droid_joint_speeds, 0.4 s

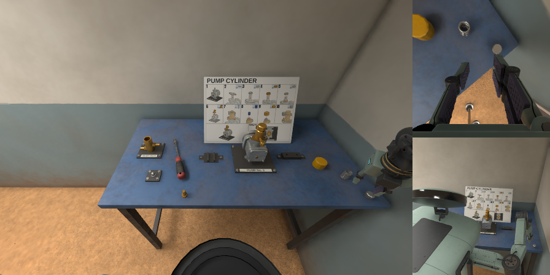R joints 99 96 -79 107 -97 86 31, 627 -392 95, 27 -25 -93, -38 -91 14, 40. Torso joints 598. Base. Camera 235 24 533, 70 21 -69, 29 -96 0

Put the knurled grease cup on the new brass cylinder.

[0.06, -0.04, -0.13, -0.13, -0.11, -0.13, -0.67, 0.67, 0.000, 0.000, 0.000, 0.000]
